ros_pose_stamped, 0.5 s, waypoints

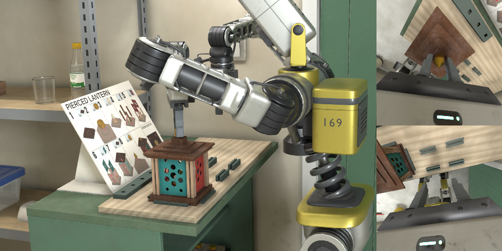R 295 -109 1074, 0 0 -100, 5 -100 0, 59. L 342 97 1051, 0 0 -100, 51 -86 0, 33. Base. Camera -365 1546 1440, 41 -88 -23, -91 -42 -4
right_pose: {position: {x: 0.2950, y: -0.1095, z: 1.0742}, orientation: {x: 1.000, y: 0.023, z: -0.001, w: 0.002}}
right_gripper: {position: 0.0594}
left_pose: {position: {x: 0.3420, y: 0.0965, z: 1.0514}, orientation: {x: -0.964, y: -0.267, z: 0.000, w: 0.001}}
left_gripper: {position: 0.0328}
base: {forward: 0.0000, left: 0.0000, turn_left: 0.000}

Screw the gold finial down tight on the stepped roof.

right_pose: {position: {x: 0.2949, y: -0.1093, z: 1.0738}, orientation: {x: 1.000, y: 0.023, z: -0.001, w: 0.002}}
left_pose: {position: {x: 0.3419, y: 0.0963, z: 1.0513}, orientation: {x: -0.771, y: -0.636, z: 0.001, w: -0.003}}
base: {forward: -0.0001, left: 0.0000, turn_left: 0.000}
